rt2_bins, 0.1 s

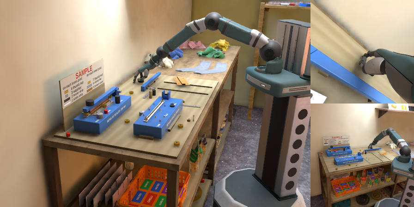R 609 -476 21, 1 -1 -100, 74 -67 1, 0, tips 33 78 95, 29 110 121, 6 40 64. Base. Camera 1187 1494 701, -29 -88 -37, -95 31 1

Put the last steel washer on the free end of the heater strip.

0 128 129 128 128 128 128 255 128 128 128 128 128 128 128 128 128 128 128 128
